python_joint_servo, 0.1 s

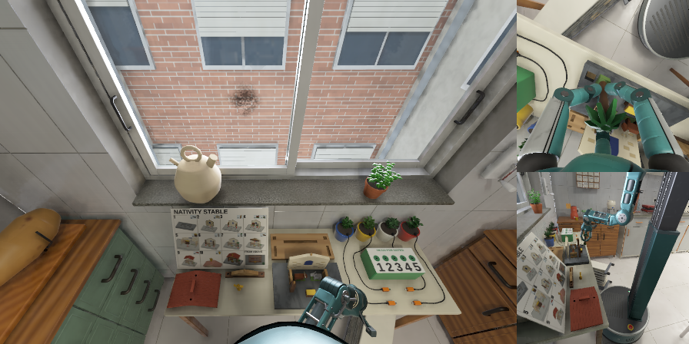R joints 18 -2 94 -35 -61 -116, 415 -163 95, 16 -4 -99, -33 94 -9, 8, tips 0 -11 151, 11 6 152, -12 7 152. Torso joints 789. Base. Head 25 43. Camera 105 35 949, 66 31 -68, 42 -91 0
arm.servo_j([0.308, -0.032, 1.642, -0.612, -1.062, -2.020])
arm.gripper.move(0.008)
arm.move_thumb(0.000, -0.011, 0.151)
arm.move_index(0.011, 0.006, 0.152)
arm.move_middle(-0.012, 0.007, 0.152)
torso.move(0.789)
base.move(0.000, 0.000, 0.000)
head.move(0.439, 0.751)

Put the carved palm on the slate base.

arm.servo_j([0.347, 0.111, 1.477, -0.535, -1.081, -2.170])
arm.gripper.move(0.000)
arm.move_thumb(0.000, 0.000, 0.145)
arm.move_index(-0.005, -0.003, 0.142)
arm.move_middle(0.004, -0.002, 0.143)
